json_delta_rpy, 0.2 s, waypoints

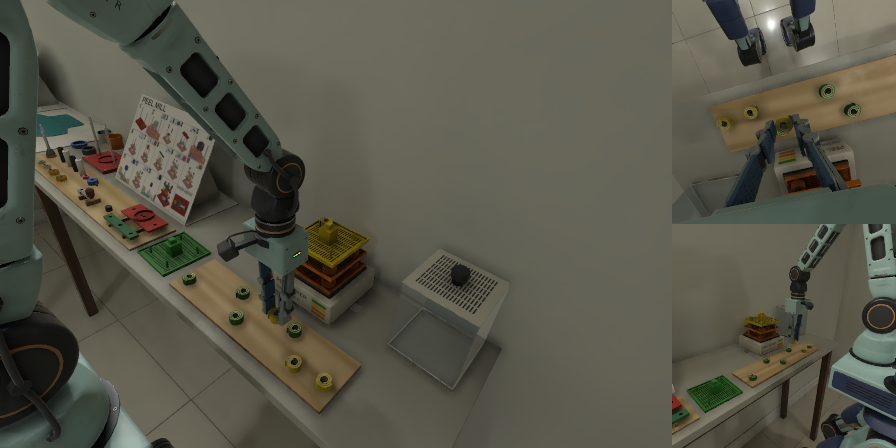R 375 -23 899, 0 0 -100, 1 100 0, 30. Base. Camera 43 -376 1401, 69 49 -54, 62 -78 8

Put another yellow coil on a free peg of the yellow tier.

{"arm": {"position": {"x": 30.2, "y": 15.1, "z": 37.0}, "rotation": {"roll": 0.0, "pitch": 0.2, "yaw": 0.0}, "grip": 0.20}, "base": {"forward": -0.1, "left": 0.0, "turn_left": 0.0}}
